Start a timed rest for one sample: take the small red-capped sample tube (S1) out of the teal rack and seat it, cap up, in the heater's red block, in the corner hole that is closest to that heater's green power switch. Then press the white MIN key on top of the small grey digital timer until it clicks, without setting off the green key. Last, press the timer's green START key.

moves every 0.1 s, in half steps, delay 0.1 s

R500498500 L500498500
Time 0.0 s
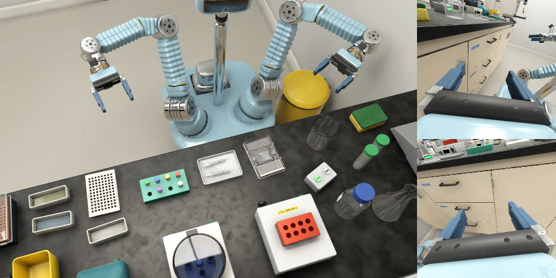C563 R424768421547527416413498451094e457771517 L608764443425520436435500576094e589760528

R500494500 L500494500
R500482500e500484500 L500482500e500484500
R500466500e500466500 L498466498e500466500
R500450498e500450500 L498450498e500452500
R498440500e498448498 L500440500e500450498
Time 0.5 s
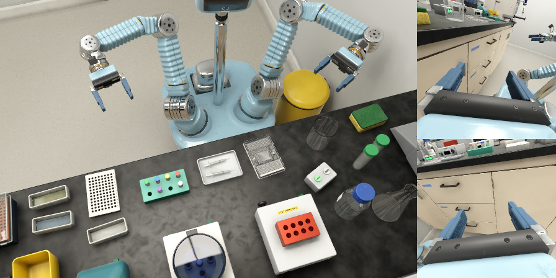C563 R424765421547527416413498451094e457769517 L608761443425520436435500576094e589758528

R498438500e499448496 L500438500e500450498
R500444500e500450498 L500444500e500452498
R500452498e500452500 L500450498e500452500
R500452498e500454502 L500452500e500452500
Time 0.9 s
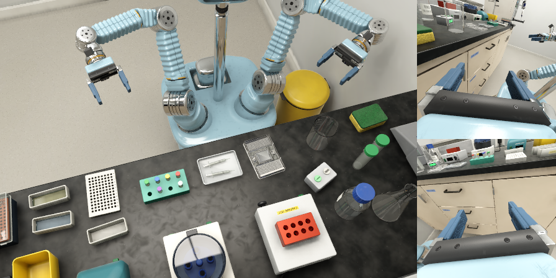C563 R424754421547527416413498451094e457759517 L608750443425520437435500576094e589749528

R500450500e500452500 L500450500e500452500
R500450500e500452500 L498450500e500452500
R500454500e500452500 L500452498e500452500
R498462498e499456504 L498462498e500452502
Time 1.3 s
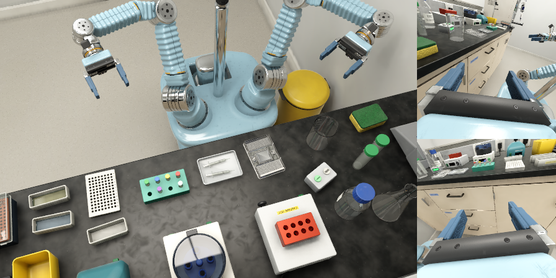C563 R424745421547527416413498451094e457750517 L608741443425520437435500576094e589740528

Re499468504 L500476500e500466502
R500490500
R500498500
hold
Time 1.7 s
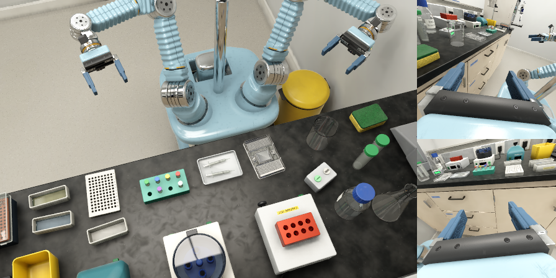C563 R424741421547527416413498451094e457744518 L608737443425520436435500576094e589733528

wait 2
R500496498
R500490490496500501500
R502474472487498501500
R506452448475498502500e478496489
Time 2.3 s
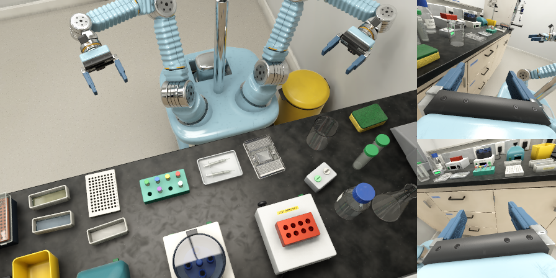C563 R424740421547527416413497451094e457744517 L608737443425520436435500576094e589733528

R511426423462500504500e469494483
R516404403451502501500e462492477
R519386389443504497500e453492471
R521378382442510493500e447490463
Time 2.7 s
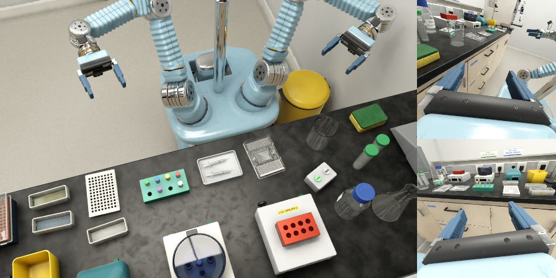C563 R426728408547509412414485452094e452743514 L608737443425520436435500576094e589733528

R524376376446516486500e444490457
R526386377453522479500e445488453
R530410378467524474500e446488447
R540440378484526472500e450488441
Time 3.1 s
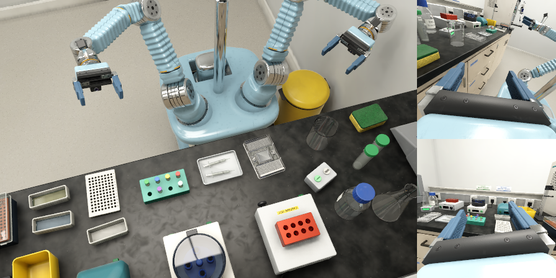C563 R430706386540476411409477465094e442740506 L608737443425520436435500576094e589733528

R556478381502524472500e455490438
R577514388520520476500e461488438
R598550401537512484500e467488437
R616576422547504492500e477486439
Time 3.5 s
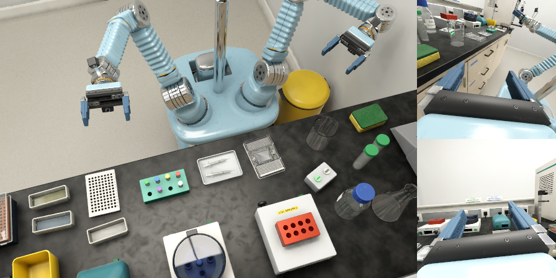C563 R439700364521468408402492480094e433738495 L608737443425520436435500576094e589733528

R629592447553496500500e484488443 L500498500
R634598471552490506500e489488450
R630594495549482511500e489492457
R613580509541482511500e494494464
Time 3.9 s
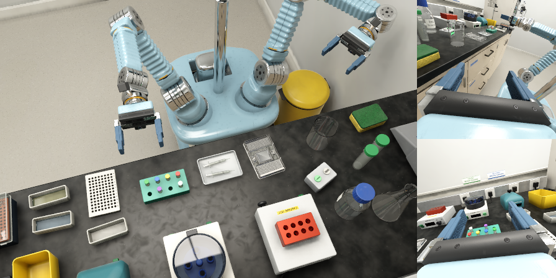C563 R462716352521498402402501479094e430736484 L608737443425520436435500576094e589733528

R587562516533484509500e494496472
R557540513521488507500e496496481
R529518509511492505500
hold
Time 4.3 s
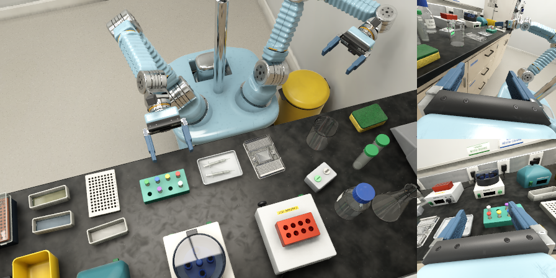C563 R479729354530521407405500469094e430734479 L608737443425520436435500576094e589733528

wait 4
R498496502
hold
hold
hold
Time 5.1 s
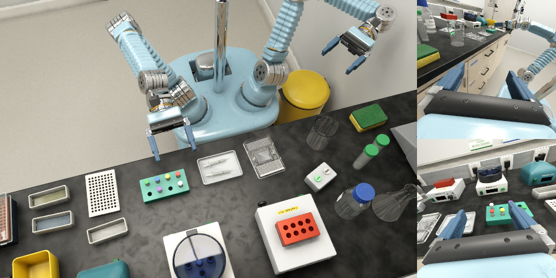C563 R480729354532523408405500468094e429734479 L608737443425520436435500576094e589733528

R500500492500500500460
R499504485500500500460
R499508479498500500460
R499508479498500500460
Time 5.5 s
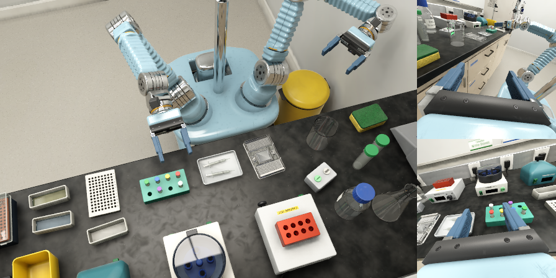C563 R480730352532523408405500468063e429734478 L608737443425520436435500576094e589733528

R499510479498500500465
R501508480
R499510479
R501510480
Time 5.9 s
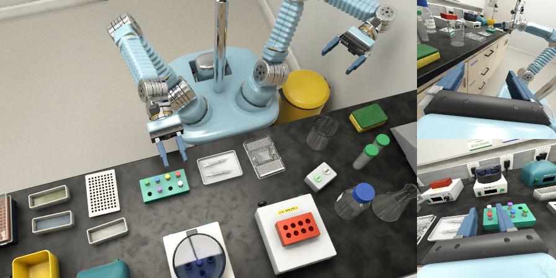C563 R480732348532521408405500467036e430733475 L608737443425520436435500576094e589733528

R500514482
R502518482498500498500
R504522482
R504520484
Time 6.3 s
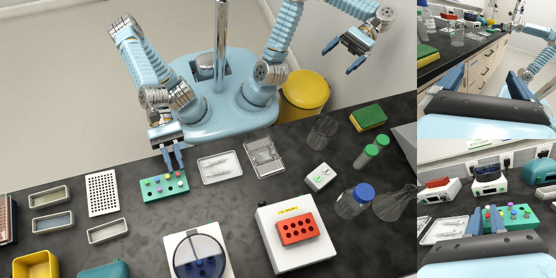C563 R481735345532521408405500467020e432732473 L608737443425520436435500576094e589733528

R504512491
hold
hold
hold
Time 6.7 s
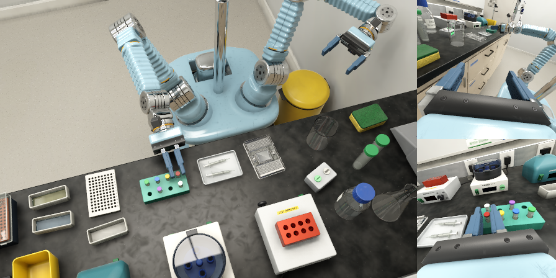C563 R481738343532521408405500467020e434730471 L608737443425520436435500576094e589733528

R498498502500500500488
hold
hold
hold
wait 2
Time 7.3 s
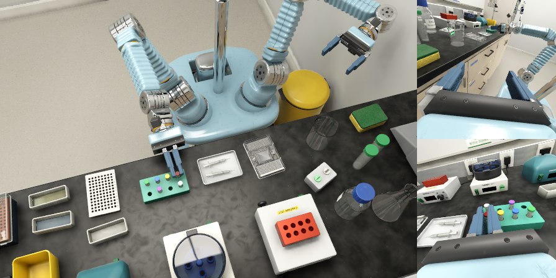C563 R481738343532521408405500467011e434730471 L608737443425520436435500576094e589733528

R500474502
R500446500
R502414500
R507400497
R529398488
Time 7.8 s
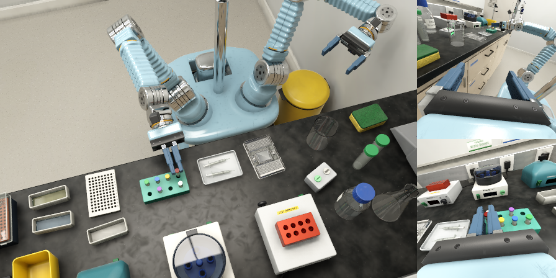C563 R481730343532521408405500467011e432731469 L608737443425520436435500576094e589733528

R559410476500496500500
R590440463500494500500
R607470455498492500500
R616490450498492500500
